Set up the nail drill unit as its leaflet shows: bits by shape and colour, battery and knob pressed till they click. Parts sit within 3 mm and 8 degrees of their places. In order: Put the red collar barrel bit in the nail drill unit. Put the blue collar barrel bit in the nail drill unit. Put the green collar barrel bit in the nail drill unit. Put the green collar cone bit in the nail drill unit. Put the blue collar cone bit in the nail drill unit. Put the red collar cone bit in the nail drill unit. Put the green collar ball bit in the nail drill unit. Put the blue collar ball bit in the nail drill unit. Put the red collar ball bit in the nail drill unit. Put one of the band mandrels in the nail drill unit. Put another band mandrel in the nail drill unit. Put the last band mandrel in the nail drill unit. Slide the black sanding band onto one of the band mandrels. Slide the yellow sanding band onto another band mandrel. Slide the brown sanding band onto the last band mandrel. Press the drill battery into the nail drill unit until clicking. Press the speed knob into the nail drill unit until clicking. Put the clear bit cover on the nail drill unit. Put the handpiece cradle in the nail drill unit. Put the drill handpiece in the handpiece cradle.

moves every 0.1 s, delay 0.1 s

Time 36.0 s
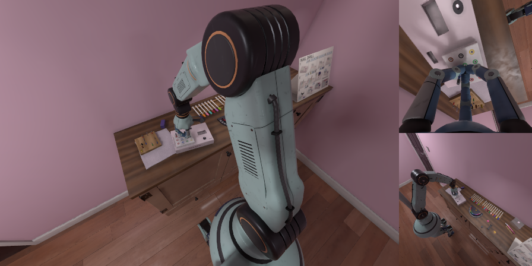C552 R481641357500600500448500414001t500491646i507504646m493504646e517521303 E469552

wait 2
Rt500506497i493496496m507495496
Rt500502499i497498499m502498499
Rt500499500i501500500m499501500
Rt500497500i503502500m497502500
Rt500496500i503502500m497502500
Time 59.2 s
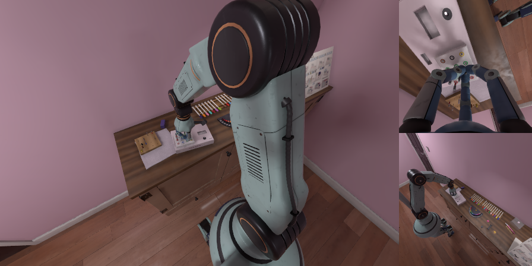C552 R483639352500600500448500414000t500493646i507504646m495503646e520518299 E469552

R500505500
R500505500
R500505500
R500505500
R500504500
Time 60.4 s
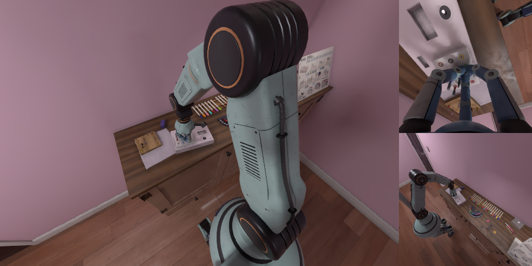C552 R483643352500600500448500414000t500493646i507504646m495503646e518519300 E469552

Rt500496500i504502500m496502500
Rt500495499
hold
Rt500498500m497502500
Rt500499501i501501500
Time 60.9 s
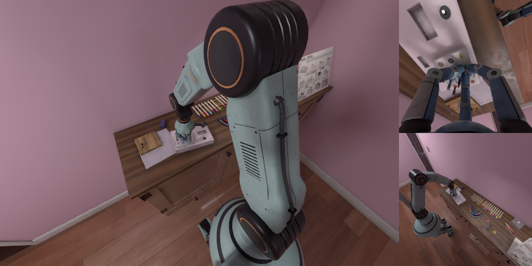C552 R483643352500600500448500414008t500487646i511506646m491505646e518519300 E469552

R500495500t500499501
R500486500
R493478500500501500500m499501500
R482474500500503500500
R468479501500506500500
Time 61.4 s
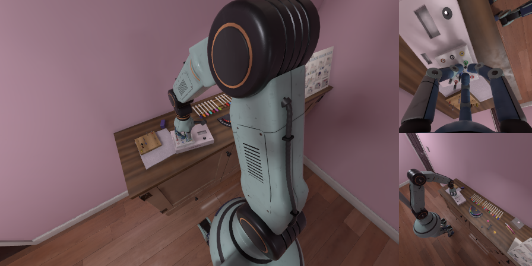C552 R482637352500600500448500415010t500486646i512507646m489506646e520518298 E469552

R455491501500509500500
R446499501499511500500
R443501500499512501500
R444501500500512501500
R444502500500512501500
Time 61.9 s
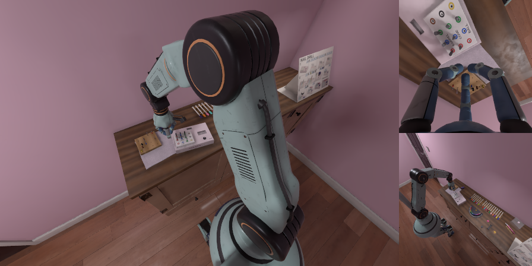C552 R455632352500600500432500427011t500486646i512507646m488507646e506525301 E469552

R444503501500512501500
R445504501500511501500
R455512500500509501500
R471524500500507501500
R486529501501505501500
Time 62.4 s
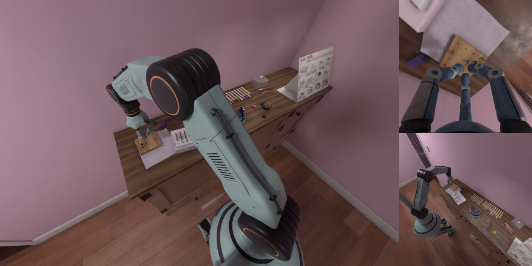C552 R429634352501600500420500440011t500486646i512507646m488507646e493536305 E469552

R496525501
R499516500500501501500
hold
R500501500
R501500500
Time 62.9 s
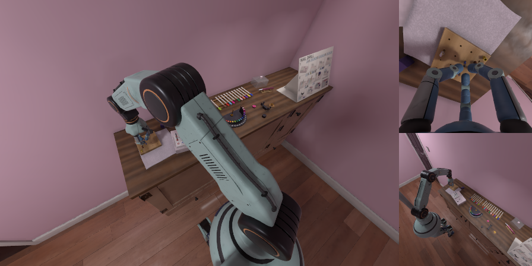C552 R425645352500600500417500444011t500486646i512507646m488507646e488542307 E469552

hold
R500504500
R500510500
R500514500
R500514501
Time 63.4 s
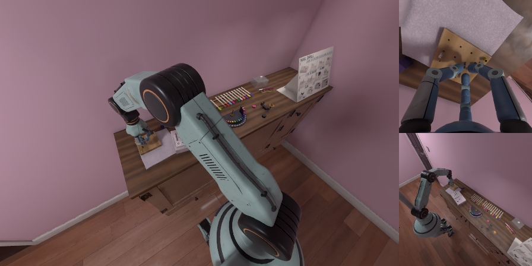C552 R425648352500600500417500444011t500486646i512507646m488507646e487543308 E469552

R501511501
R501505500
hold
hold
Rt500505500i497498500m503498500
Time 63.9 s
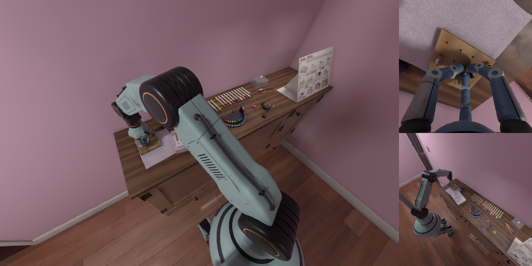C552 R425651352500600500417500444011t500486646i512507646m488507646e486544308 E469552

hold
Rt500505500i497498500m504498500
Rt500505500i496498500m504498500
Rt500505500m504498500
Ri496498500m504498500
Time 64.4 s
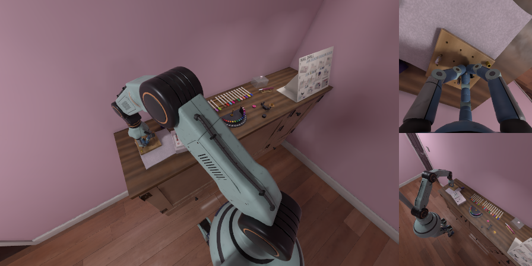C552 R425651352500600500417500444001t500493647i508505647m492505647e486544308 E469552

Rt500502499i498499499m502499499
Rt500504497i494496496m506496496
Rt500508495i490494493m510494493
Ri489494493m511493493
R500496500
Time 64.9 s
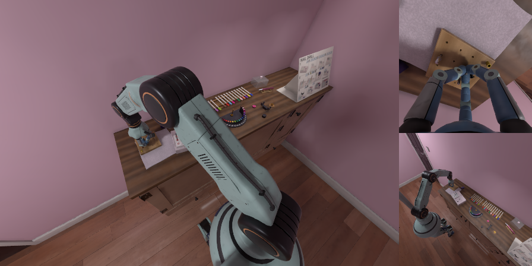C552 R426651352500600500417500444000t500494646i507504646m493504646e487544308 E469552

R500487500i490495494m510494494
R500474500500499500500m510495494
R500463500500498500500
R505455500500496500500
R514452499500494500500
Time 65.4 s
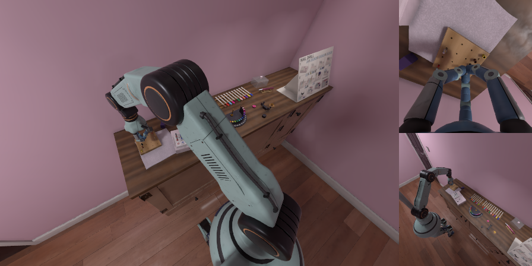C552 R426639352499600500418500442000t500495646i507504646m493504646e489540306 E469552

R530462498500492500500
R547481498500490499500
R558495497499490499500
R561499497499490499500
R562499497500489499500
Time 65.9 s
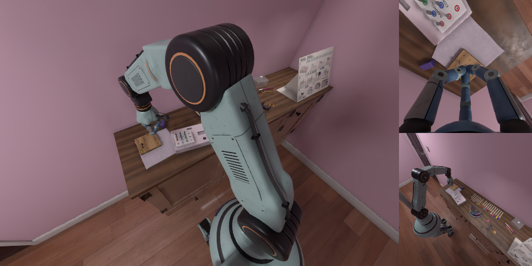C552 R448626351499600500429499430000t500495646i507504646m493504646e505525300 E469552

R562499497500490499500
R555505497500492499500
R543515498500494499500
R527522499500496499500
R511523500
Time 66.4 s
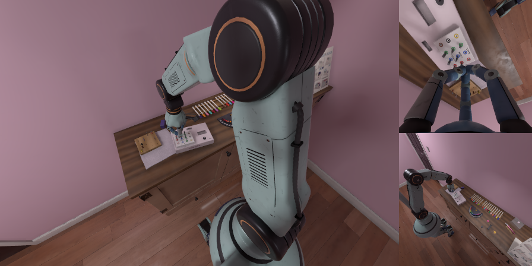C552 R476629350499600500440500420000t500495646i507504646m493504646e520516294 E469552

R502517500
R500508500
hold
hold
hold
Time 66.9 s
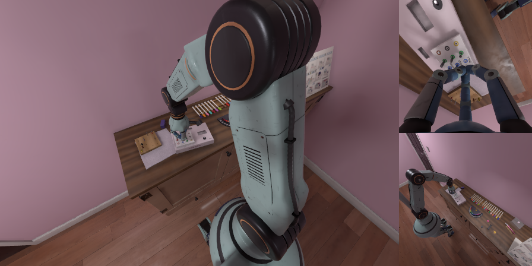C552 R478635350500600500441500419000t500495646i507504646m493504646e519517297 E469552

R500501500
R500503501
R501505501
R501506501
R500506500
R500506500
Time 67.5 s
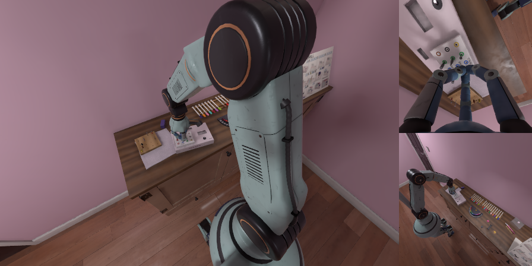C552 R478637350500600500441500419000t500495646i507504646m493504646e518518298 E469552

R500505500
R500505500
R500505500
R500505500
R500505500
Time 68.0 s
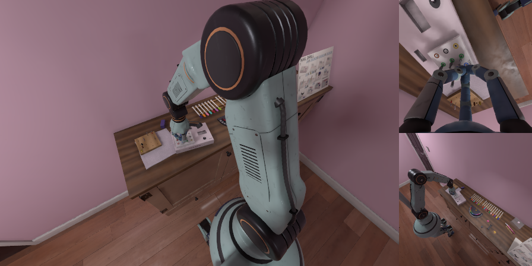C552 R478640350500600500441500419000t500495646i507503646m493504646e517519299 E469552

R500505499
R500504499
R500503500
hold
hold
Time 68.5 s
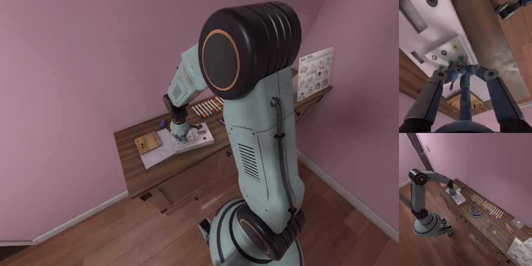C552 R478642350500600500441500419000t500495646i507503646m493504646e516520300 E469552

hold
Rt500504498i494498497m506497497
Rt500501500i499500500m501500500
Rt500498500i502501500m498501500
Rt500496500i503502500m497502500
Rt500493499i505503499m495503499
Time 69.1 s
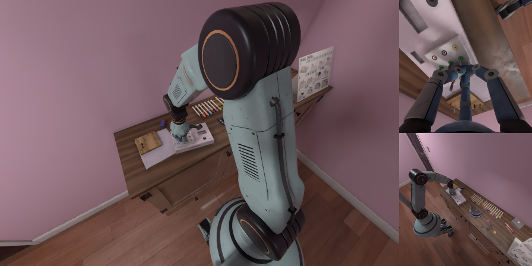C552 R478642350500600500441500419001t500493647i508504646m492505647e516520300 E469552

Rt500493500i505503500m495503500
Ri503502500m497501500
Ri501501501
R500495500
R500485500
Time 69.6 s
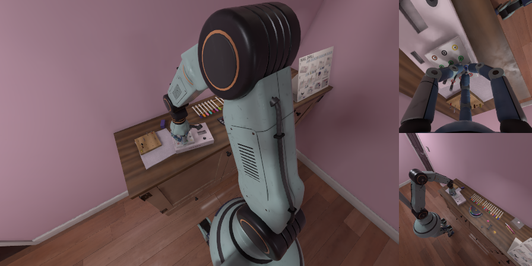C552 R478642350500600500441500419013t500486646i513507646m487507646e517519300 E469552

R493477503
R480474509500499500500
R465481516500498500500
R452491522500498500500
R446500524500497500500
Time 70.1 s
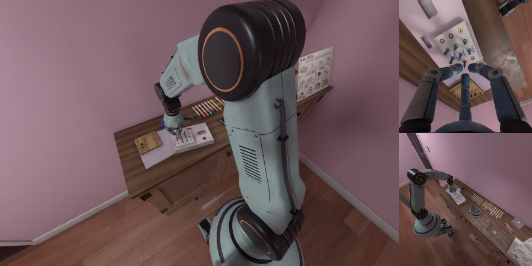C552 R467631355500600500442500418013t500486646i512507647m487507646e512522301 E469552

R444502525500497500500
R444502525500497500500
R444503525500497501500
R451510522500498501500
R465523516500498501500
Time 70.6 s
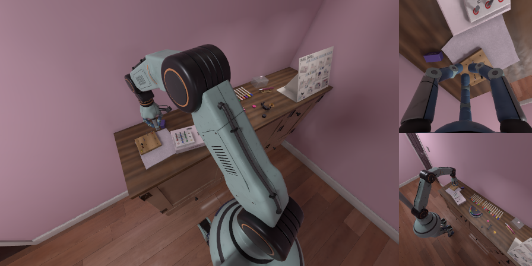C552 R437633368501600500447500415013t500486646i512507647m487507646e494541313 E469552

R480530509
R492527504
R499518501501500501500
R500509500
hold
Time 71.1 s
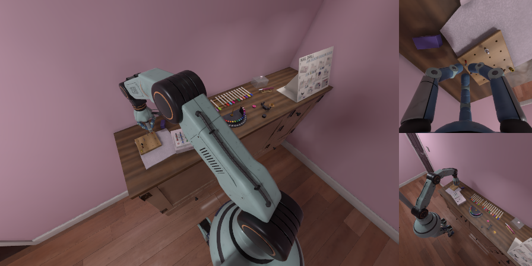C552 R429644371500600500448500414013t500486646i512507647m487507646e489550316 E469552

hold
hold
R500507499
R500514499
R500516500
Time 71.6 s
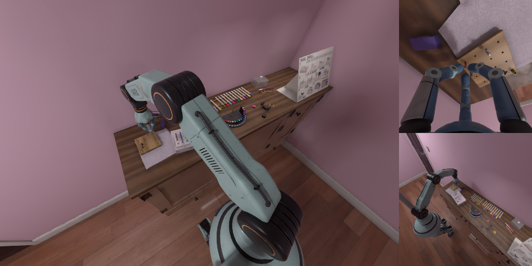C552 R429648371500600500448500414013t500486646i512507647m487507646e488551317 E469552

R500513500
R500507500
R500502500
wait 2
Rt500505500i496497500m504498500
hold
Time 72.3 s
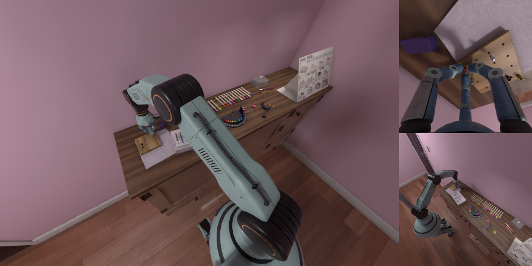C552 R429652371500600500448500414013t500486646i512507647m487507646e487553318 E469552

Ri495497500m504498500
Rt500505500i495497500m504498500
Rt500505500i495497500m504498500
Rt500503500i499500499m504498500
Rt500501499i497499498m501499499
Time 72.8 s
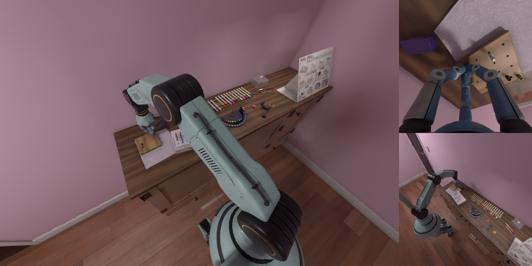C552 R429651371500600500448500414001t500492647i507504648m492504647e487553317 E469552

Rt500504498i493496496m505497497
Rt500508496i489493494m509495494
Rt500507497i491494495m508496496
R500496500m508496495
R500487500
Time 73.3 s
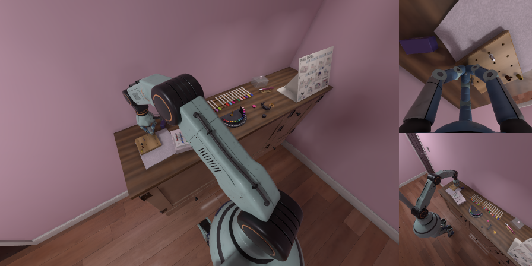C552 R429651371500600500448500414000t500493647i506504647m493504646e487552317 E469552

R500475500
R499464500
R503456498500501500500
R510451495500502500500
R523461487500502500500
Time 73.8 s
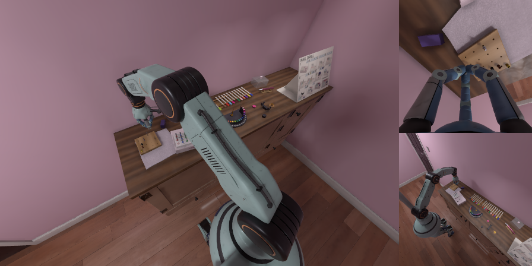C552 R430634370500600500447500415000t500493647i506503647m493504646e492543313 E469552

R538479478500502500500t500507496i491494494m508495495
R549494473499502499500t500508496i490494494m509495495
R553498471499503499500t500509495i488493493m510494494
R552499472
R552499471500502499500
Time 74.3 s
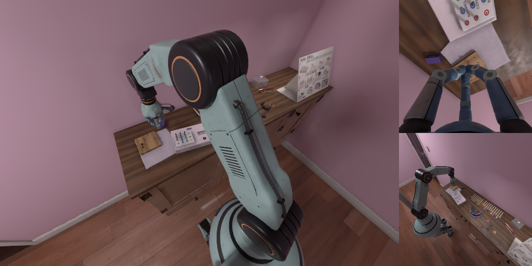C552 R453625358499600500444500417000t500494646i506503647m494504646e510523301 E469552

R545505474499503499500i489493493
R536515480
R522523489
R509523495t500507496i490494494m508495495
R502517499t500506497i492495495m507496496
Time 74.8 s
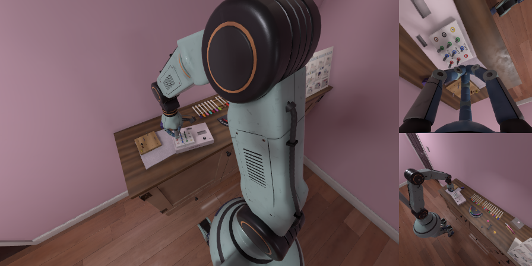C552 R472632348500600500441500419000t500494646i506503647m493504646e517517296 E469552

hold
hold
hold
R500501500
R500504500
